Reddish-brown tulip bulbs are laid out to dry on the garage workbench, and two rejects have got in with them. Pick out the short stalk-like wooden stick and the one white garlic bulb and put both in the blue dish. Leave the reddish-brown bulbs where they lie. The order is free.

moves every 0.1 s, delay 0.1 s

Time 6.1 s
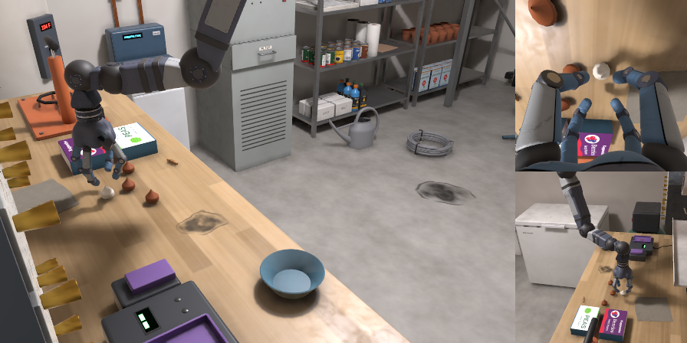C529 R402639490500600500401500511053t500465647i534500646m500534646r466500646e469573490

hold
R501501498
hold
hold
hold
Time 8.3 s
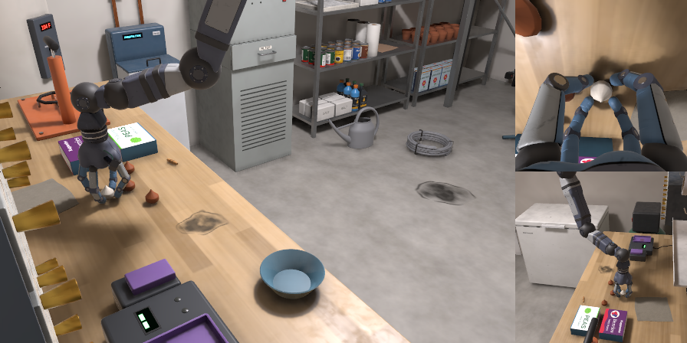C529 R403651489500600500401500511039t500474647i529500646m500529646r471500646e468573490

Rt500505500i496500500m500496500r504500500
Rt500505500i496500500m500496500r504500500
Rt500499500i496500500m500501500r504500500
Rt500499499i501500500m500501500r504500500
Ri501500500r504500500
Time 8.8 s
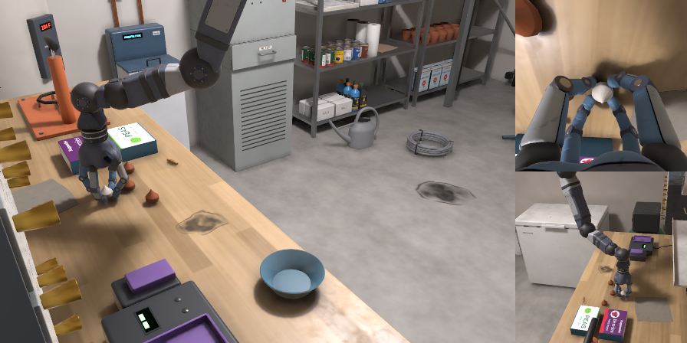C529 R403651489500600500401500511033t500478647i525500647m500526647r477500647e468573490

Rt500504499i496500499m500496499r503500499
Rt500507498i490500497m500491497r507500497
Rt500505499i492500498m500493498r504500498
R500498500t500505498i492500497m500493497r506500497
R500489500t500506498i491500496m500492497r507500497
R501478499i490500496m501491497
R504466497r507500497
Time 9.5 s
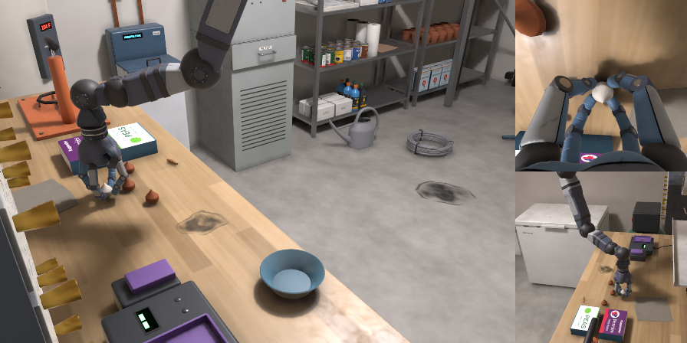C529 R403648489500600500401500511029t500480646i524500647m499525646r479500646e469573490

R510460493t500506497i490500496m501491496r508500496
R524470483500499499500t500507497i489500496m501489496r509500496
R537485474t500508496i487500494m501488495r510500495
R545495468500499499500t500509496r511500495
R545499468500498500500
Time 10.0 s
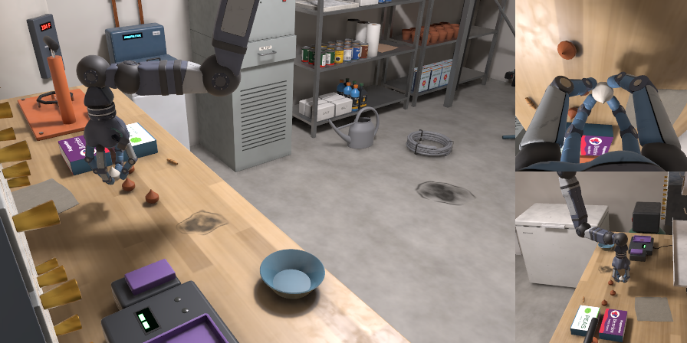C529 R415634480500600500401500510028t500480646i524500647m500524646r479500646e479576489

R545500468
R545501468
R545501468499499499500
R545501468
R545500468499499500500
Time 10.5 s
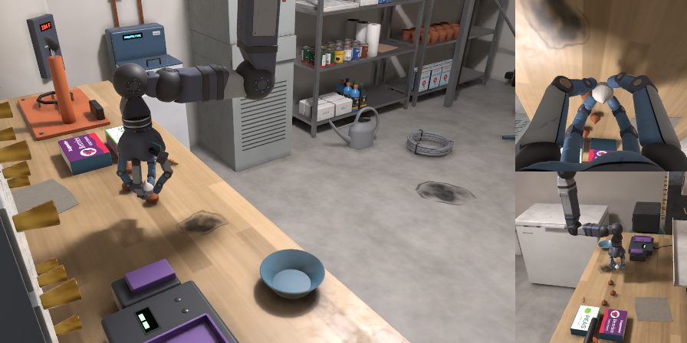C529 R439634463500600500400500508028t500480646i524500646m500525646r479500646e498579490

R544500467500498500500
R545500468
R544500467499499499500
R545501468499499499500
R545501467499499499500m500487495r510500496
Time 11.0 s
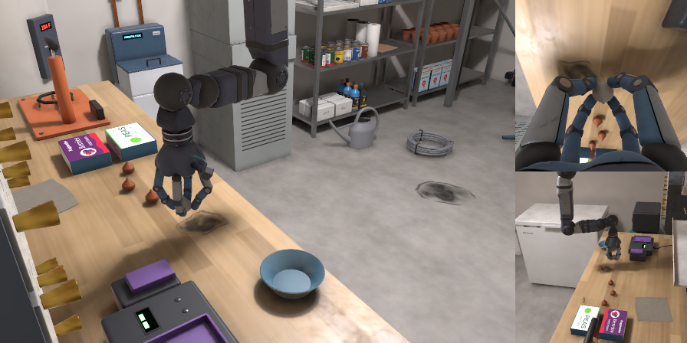C529 R462634446499600501400499505028t500480646i524500646m500525646r479500646e506578496

R545500467499499499500
R545500467499499499500
R545501467499499499500
R545501466499499499500
R545500466499499499500
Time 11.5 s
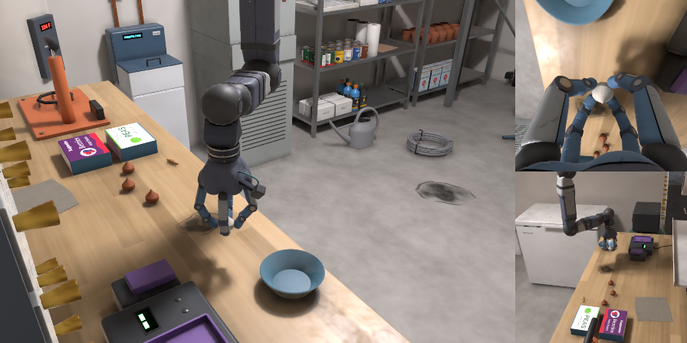C529 R486634429499600500400499503028t500480646i523500646m499524646r479500646e502579495

R546500466500498499500
R545500467
R542501468
R536505474499499499500
R528508479
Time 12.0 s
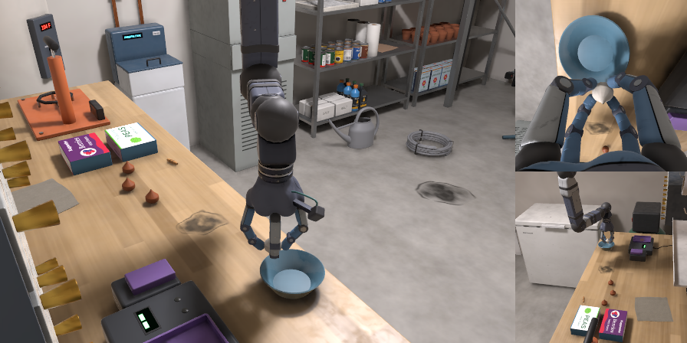C529 R509634413499600500400499501028t500480646i523500646m499524646r479500646e501578480

R517510487
R509511493
Rt500508497i489500496m502489496r508501497
Rt500506497i491499497m502491497r506501498
R499500500
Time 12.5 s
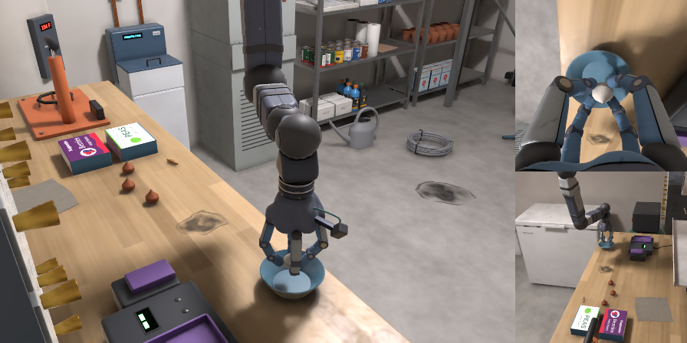C529 R516639408500600500400500501028t500480646i524500647m500525646r479500646e504577474

Ri490500496
R500502500m500491496
R502509501
R504516501
R503519501
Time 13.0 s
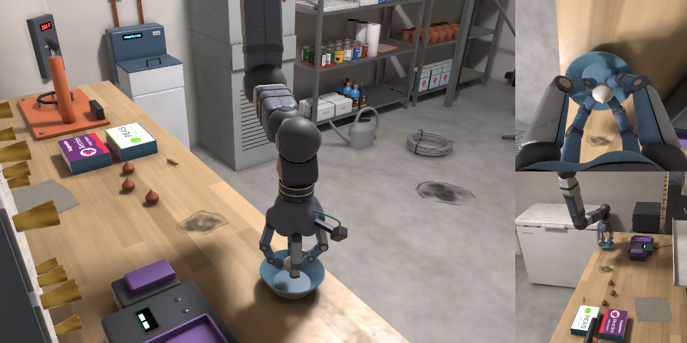C529 R516641408500600500400500501029t500480646i524500647m500525646r479501646e504577474

R501518500
R500515500
R500510500
R500505500
R500501500500500500500
